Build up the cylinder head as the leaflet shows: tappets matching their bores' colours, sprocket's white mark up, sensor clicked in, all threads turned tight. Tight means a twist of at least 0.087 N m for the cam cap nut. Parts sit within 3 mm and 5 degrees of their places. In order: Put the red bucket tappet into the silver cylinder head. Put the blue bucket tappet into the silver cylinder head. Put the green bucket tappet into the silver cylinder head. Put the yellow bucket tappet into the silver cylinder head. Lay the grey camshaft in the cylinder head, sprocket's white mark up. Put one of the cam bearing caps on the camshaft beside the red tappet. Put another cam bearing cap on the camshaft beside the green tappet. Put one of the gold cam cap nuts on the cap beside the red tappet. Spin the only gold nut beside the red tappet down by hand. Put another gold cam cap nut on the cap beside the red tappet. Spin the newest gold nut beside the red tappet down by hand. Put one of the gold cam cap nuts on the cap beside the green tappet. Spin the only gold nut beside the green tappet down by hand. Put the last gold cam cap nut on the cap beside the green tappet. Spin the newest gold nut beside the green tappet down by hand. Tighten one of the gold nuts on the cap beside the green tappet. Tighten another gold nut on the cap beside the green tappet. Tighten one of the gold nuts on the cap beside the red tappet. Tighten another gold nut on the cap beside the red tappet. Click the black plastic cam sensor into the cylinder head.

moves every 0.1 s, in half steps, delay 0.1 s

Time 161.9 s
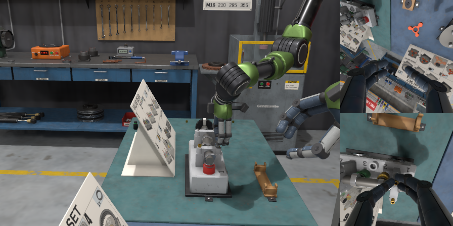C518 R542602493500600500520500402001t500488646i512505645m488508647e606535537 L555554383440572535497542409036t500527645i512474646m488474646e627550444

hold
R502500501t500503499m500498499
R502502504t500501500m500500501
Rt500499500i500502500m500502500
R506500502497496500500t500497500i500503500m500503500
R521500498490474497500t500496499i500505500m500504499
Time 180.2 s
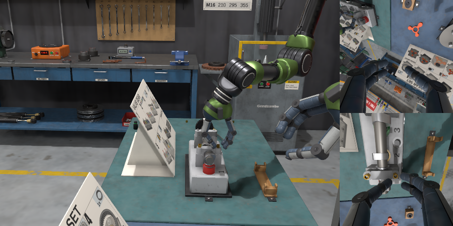C518 R541602490509600502598490515018t500482646i512517646m488517647e616545550 L555554383440572536497542409036t500527645i512474646m488474646e627550444

R527496517497436500500
R505498524497484500500
R489500514497542500500
R483500503500584500500
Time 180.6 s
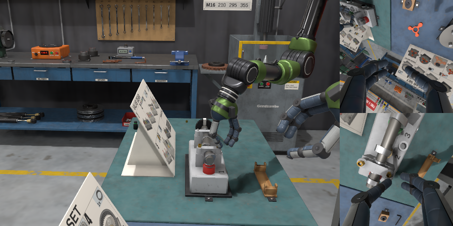C518 R545602492508600504589491546018t500482646i512517646m488517647e621548555 L555553384440572535497542409036t500527645i512474646m488474646e627550444

R486500499500608500500
R494500505502616501500
R501500508502616501500
R510498507502616501500t500501500
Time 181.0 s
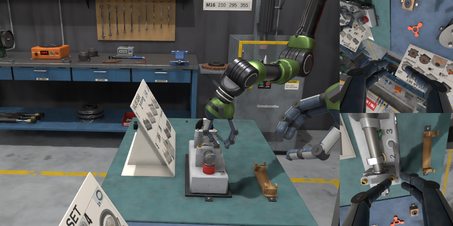C518 R542602492509600498598491485019t500481646i512517646m488517647e618546551 L555554383440572536497542409036t500527645i512474646m488474646e627550444

R516500499501616498500
R520500497501602498500t500504499
R525500503501564498500t500506499
R520500513501514498500t500508498
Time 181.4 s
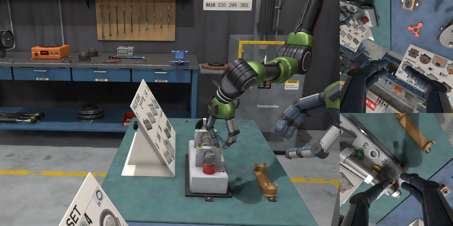C518 R544602492506600493569491428023t500477647i512517646m488517647e614543545 L555554384440572535497542409036t500527645i512474646m488474646e627550444

R500500520501456498500t500508498
R478500516500416500500
R463500503500392500500t500499500
R471500486500386500500
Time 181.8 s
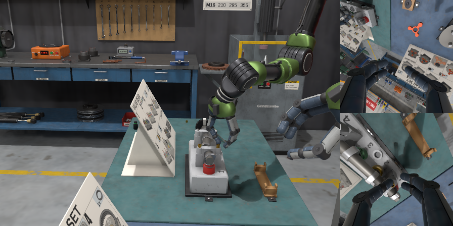C518 R543602494508600495585491448015t500485645i512517646m488517647e615544548 L555554383440572536497542409036t500527645i512474646m488474646e627550444

R490498470499384502500t500497501
R514498468499384502500
R534496481497386500500
R542498496497400500500
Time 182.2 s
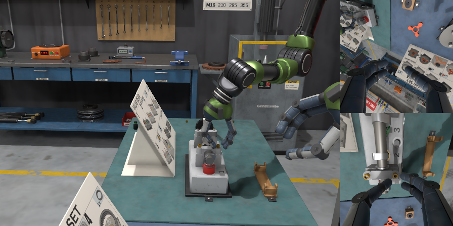C518 R541602490509600502598490515018t500482646i512517646m488517647e616545550 L555554383440572536497542409036t500527645i512474646m488474646e627550444

R529498504496436502500
hold
R503498502
R502498501500498500500
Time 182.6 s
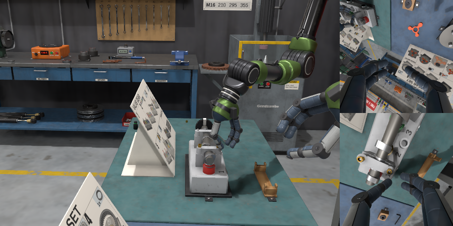C518 R546602490507600504587492549018t500482646i512517646m488517647e621548555 L555553383440572535497542409036t500527645i512474646m488474646e627550444

hold
hold
hold
hold
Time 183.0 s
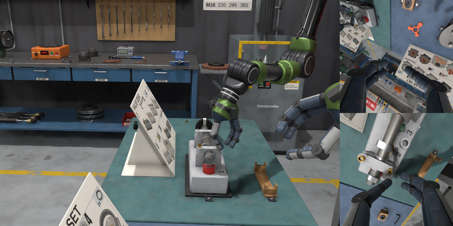C518 R546602490507600504586492550018t500482646i512517646m488517647e621548555 L555554383440572536497542409036t500527645i512474646m488474646e627550444

hold
R503500502
R503500502
hold
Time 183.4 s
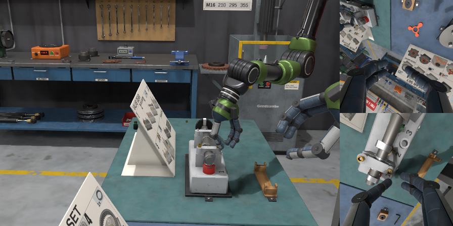C518 R546602490507600504586492550018t500482646i512517646m488517647e621548555 L555554383440572535497542409036t500527645i512474646m488474646e627550444

hold
R499480529500504500500
R496464559500510500500
R490458594500516500500
R489466616500520500500
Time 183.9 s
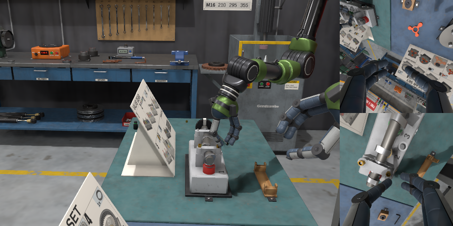C518 R545599494507600504587492548018t500482646i512517646m488517647e622549557 L555554383440572536497542409036t500527645i512474646m488474646e627550444

R486474627499524502500
R485478631499528502500
R487480632500530503500
R487480632502532501500
